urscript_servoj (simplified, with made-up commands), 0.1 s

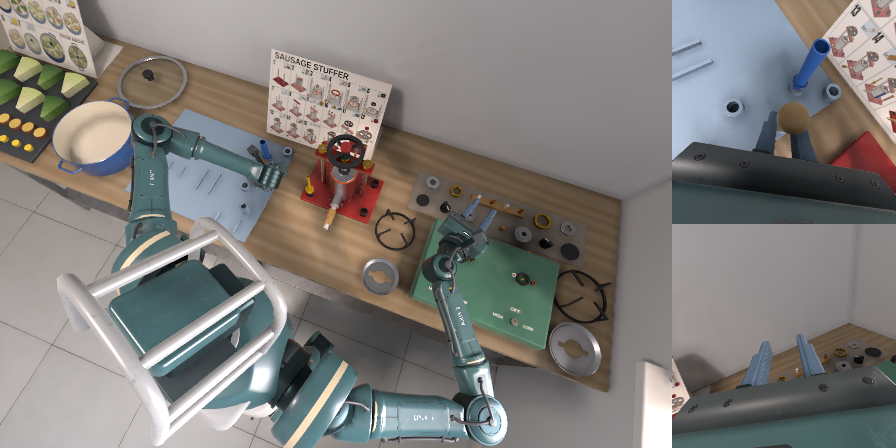R joints 72 60 -74 112 1 -55 82, 629 -282 331, 99 -6 -10, -6 -100 0, 35. L joints 98 51 -124 114 -127 86 -48, 455 337 96, 29 51 -81, 87 -50 0, 19. Torso joints 451. Base. Camera 137 -178 1081, 29 20 -93, 61 -80 2
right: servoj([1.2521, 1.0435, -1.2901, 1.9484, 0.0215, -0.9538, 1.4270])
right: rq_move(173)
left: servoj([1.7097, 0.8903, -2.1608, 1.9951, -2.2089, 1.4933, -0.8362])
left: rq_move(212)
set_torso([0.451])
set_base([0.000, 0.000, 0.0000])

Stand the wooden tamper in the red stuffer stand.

left: servoj([1.7655, 0.9416, -2.1450, 2.1472, -2.1812, 1.5923, -0.7942])
left: rq_move(255)
set_base([0.000, 0.000, -0.0001])
